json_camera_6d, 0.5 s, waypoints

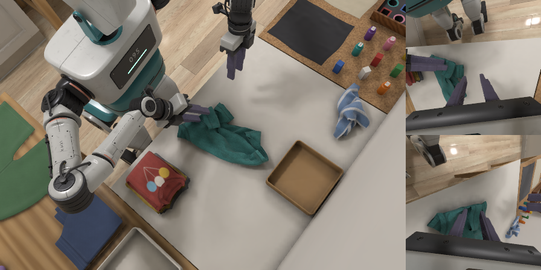R -6 -70 1123, 64 3 76, 67 -51 -54, 37. L 106 -212 1068, 1 57 82, 57 -68 46, 40. Base. Camera 1065, -10 -35 -93
{"right": {"position": [-0.006, -0.070, 1.123], "rotation": [-0.374, -0.857, 0.354, 0.667, -0.514, -0.539], "gripper": 0.037}, "left": {"position": [0.106, -0.212, 1.068], "rotation": [-0.819, -0.468, 0.333, 0.574, -0.679, 0.457], "gripper": 0.040}, "base": [0.000, 0.000, 0.000]}

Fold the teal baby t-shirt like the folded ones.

{"right": {"position": [0.016, -0.079, 1.125], "rotation": [-0.374, -0.857, 0.355, 0.667, -0.514, -0.539], "gripper": 0.037}, "left": {"position": [0.107, -0.212, 1.068], "rotation": [-0.819, -0.468, 0.333, 0.574, -0.679, 0.457], "gripper": 0.040}, "base": [0.000, 0.000, 0.000]}
